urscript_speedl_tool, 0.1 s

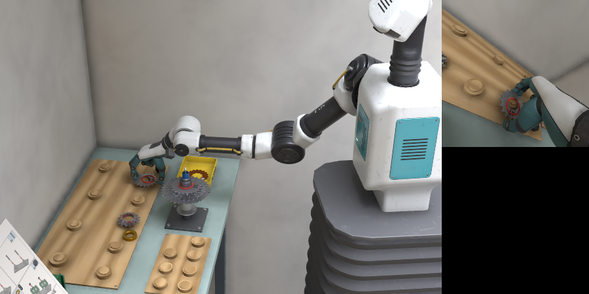R -226 1181 1755, -13 99 3, -96 -13 24, 66, tips 15 6 125, 24 87 125, 6 87 125, -10 40 66, -21 39 60. Base. Camera 1208, 0 52 85, 100 0 0

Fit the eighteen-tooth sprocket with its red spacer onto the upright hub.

speedl(in_tool([0.002, 0.011, 0.003, 0.00, 0.00, 0.00]), a=5)
rq_move(79)
set_thumb([0.000, 0.000, 0.000])
set_index([0.000, 0.000, 0.000])
set_middle([0.000, 0.000, 0.000])
set_ring([0.000, 0.000, 0.000])
set_little([0.000, 0.000, 0.000])
set_base([0.000, 0.000, 0.00])
